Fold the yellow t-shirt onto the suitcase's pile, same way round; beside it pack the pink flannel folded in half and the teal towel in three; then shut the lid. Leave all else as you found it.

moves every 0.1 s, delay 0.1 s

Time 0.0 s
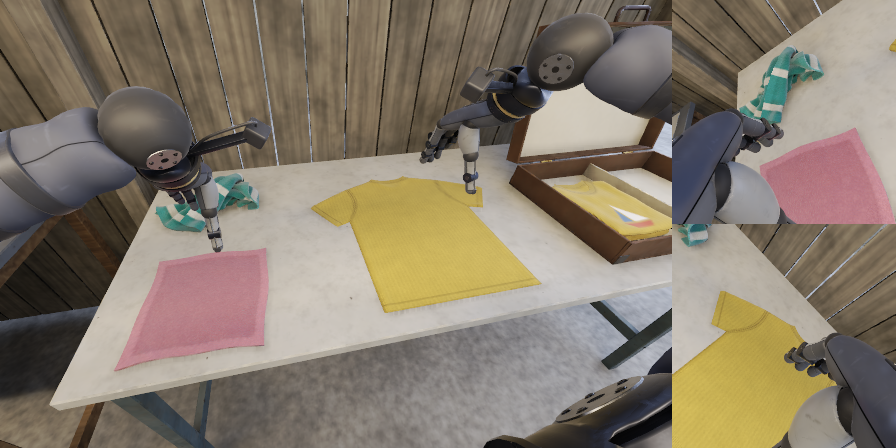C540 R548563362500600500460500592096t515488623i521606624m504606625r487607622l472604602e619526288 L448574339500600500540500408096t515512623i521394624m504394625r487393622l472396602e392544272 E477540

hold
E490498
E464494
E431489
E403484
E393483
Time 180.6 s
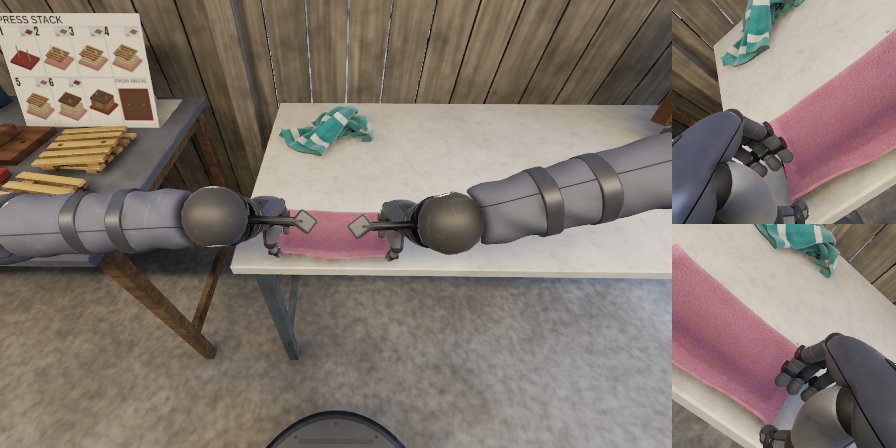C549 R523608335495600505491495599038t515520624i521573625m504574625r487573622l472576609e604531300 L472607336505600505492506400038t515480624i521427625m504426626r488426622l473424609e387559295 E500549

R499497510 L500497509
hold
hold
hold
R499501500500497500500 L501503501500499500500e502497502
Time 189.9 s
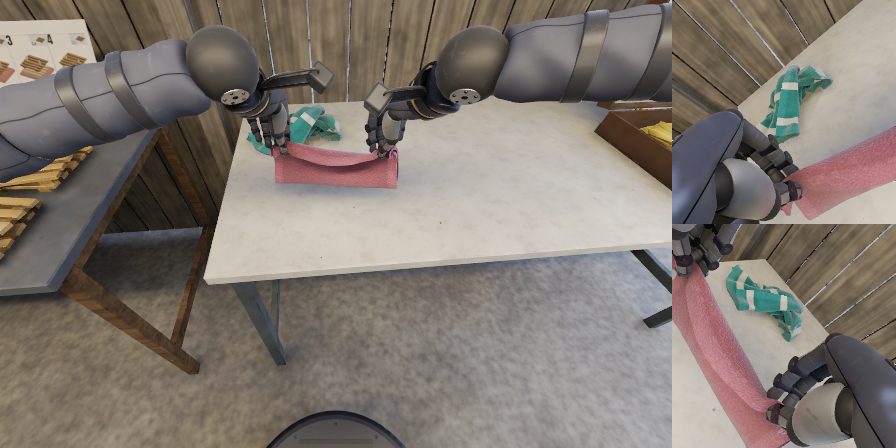C549 R519573360496599514457485589001t516540624i523556626m504554626r487549622l473551609e601514293 L474573363503599514501514401004t516462625i521443626m504444626r488451622l473451609e398543303 E500549

R501500499500501500500 Lr500501500 B500500440
B500500436
Rt505539477 B500500431
L501499500 B500500427
R501499500 B500500424
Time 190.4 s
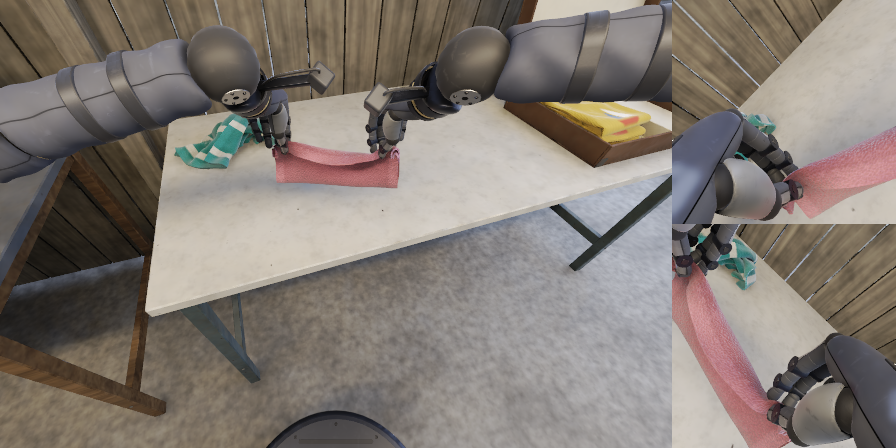C549 R519573360496599514458486590000t516540624i523556626m504555626r487549622l473551609e601514293 L474573363503599514501514401003t517462625i521443626m504444626r488452622l473451609e398543303 E500549

Ri496477489 L501499499500501500500 B500500421
Li498527487 B500500419
R500500499 B500500417
Lm501512494 B500500417
Rm501487493 B500500416
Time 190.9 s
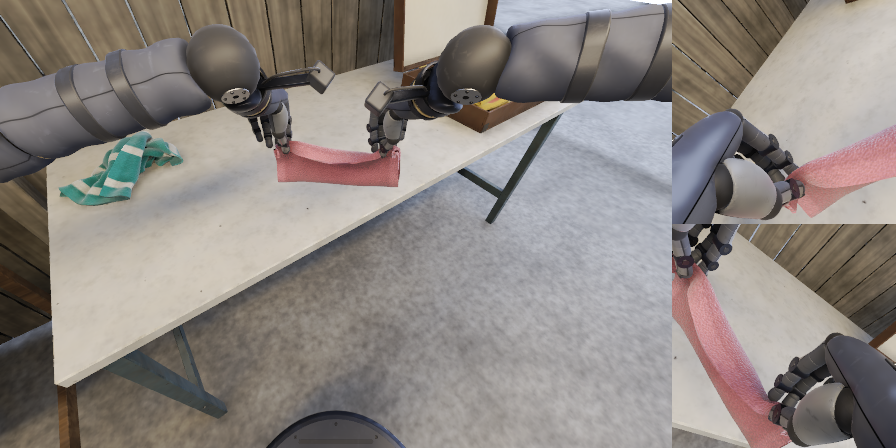C549 R519573360496599514458485590000t515540624i522556626m504555626r487549622l473551609e603514289 L474573363503599514500514401003t519462625i522443627m504445625r488452622l473451609e401543306 E500549

B500500417
L500500500 B500500418
Lt501456475 B500500420
B500500422
B500500425
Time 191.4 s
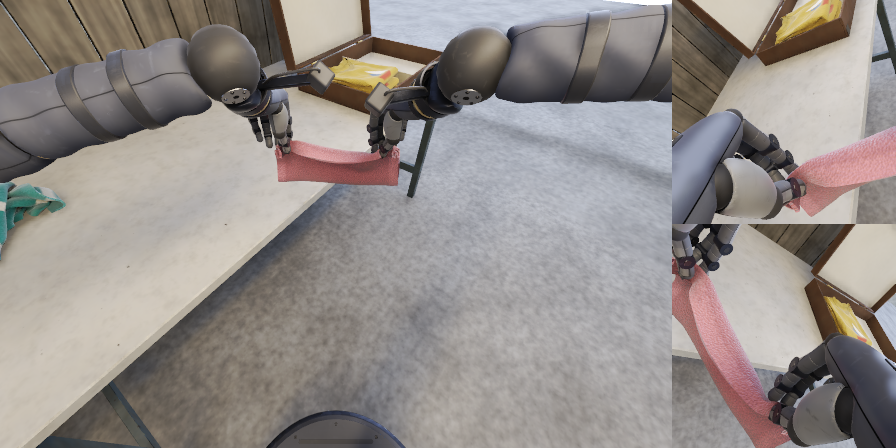C549 R519573360496599514458485590000t515541624i522556626m506556626r487549622l473551609e603514290 L474573363503599514500514401002t521461625i522443627m503446625r488452622l473451609e400543306 E500549

Li497528487 B500500429
Lr500501500 B500500433
B500500438
Lm502511495 B500500443
R499500500 L499500499 B500500449
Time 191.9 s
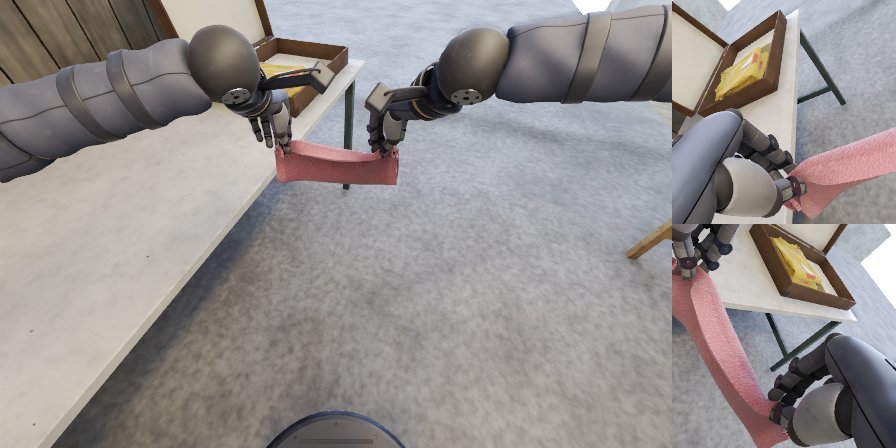C549 R519573360496599514458485590000t514541624i522555626m506556626r487549622l473551609e603514290 L474573363503599514500514401001t521460625i521442627m503447625r488453622l473451609e399543305 E500549

B500500455
Rt507538478 B500500462
L499500500 B500500469
R499500500 Lt499457475 B500500475
B500500482
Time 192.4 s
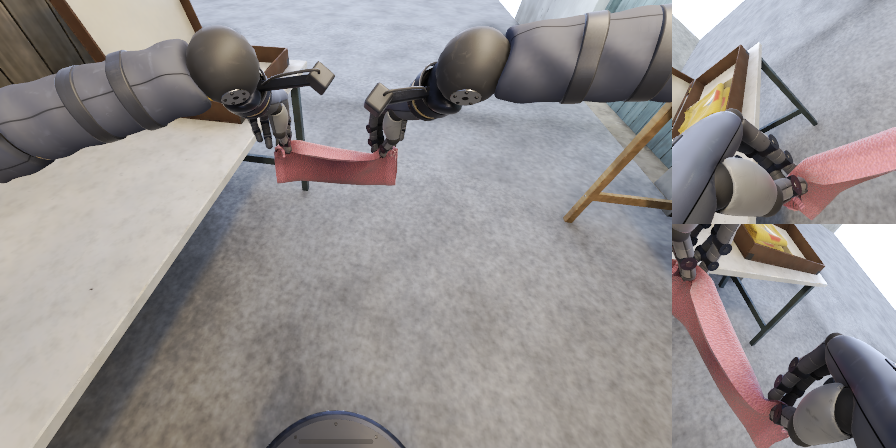C549 R519573360496599514458485590000t514541624i522555626m506556627r487549622l473551609e601514293 L474573363503599514500514401000t523460625i521442627m505448625r488453622l473451609e397543303 E500549

R498499500 L498500500 B500500490
hold
R499500500 B503500500
B508500500
B513500500
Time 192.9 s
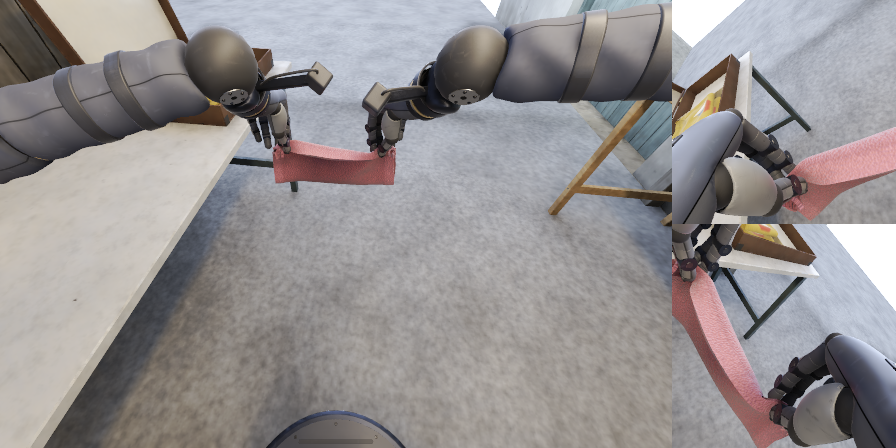C549 R518573360496599515458485590000t514541624i522555626m506556627r487549622l473551609e601514294 L474573363503599514500514401000t523460625i521442627m505448625r488453622l473451609e397543303 E500549

L501501502499499500500 B518500500
B523500500
B528500500
B532500500
B537500500
